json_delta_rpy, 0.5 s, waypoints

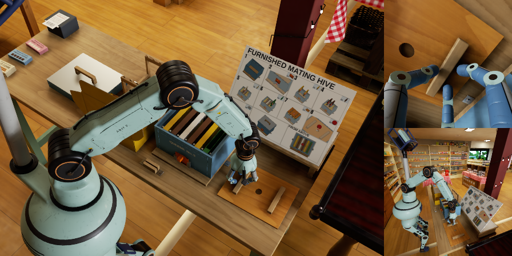R 416 -331 33, 0 -1 -100, -11 99 -1, 34, tips 0 -25 147, 22 12 147, -22 12 147. Base. Camera -295 -681 1284, 48 40 -78, 64 -77 0

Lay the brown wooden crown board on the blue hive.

{"arm": {"position": {"x": 0.0, "y": 0.0, "z": -12.0}, "rotation": {"roll": -0.1, "pitch": -0.1, "yaw": 0.0}, "grip": 0.17, "thumb": {"thumb_x": 0.0, "thumb_y": 6.1, "thumb_z": 0.0}, "index": {"index_x": -4.0, "index_y": -2.0, "index_z": 0.0}, "middle": {"middle_x": 4.3, "middle_y": -2.9, "middle_z": -0.1}}}
